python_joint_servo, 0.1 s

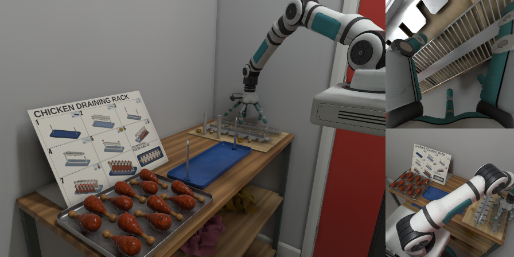R joints 32 61 73 0 46 56, 608 -347 842, 0 0 -100, 3 -100 0, 139, tips 0 -77 147, 113 -37 129, 46 63 147, -46 63 147, -113 -37 129. Torso joints 745. Base. Camera -10 964 1234, 57 -76 -30, -80 -60 2
arm.servo_j([0.565, 1.072, 1.266, -0.001, 0.799, 0.974])
arm.gripper.move(0.139)
arm.move_thumb(0.000, -0.077, 0.147)
arm.move_index(0.113, -0.037, 0.129)
arm.move_middle(0.046, 0.063, 0.147)
arm.move_ring(-0.046, 0.063, 0.147)
arm.move_little(-0.113, -0.037, 0.129)
torso.move(0.745)
base.move(0.000, 0.000, 0.000)

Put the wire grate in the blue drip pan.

arm.servo_j([0.564, 1.108, 1.250, -0.001, 0.780, 0.975])
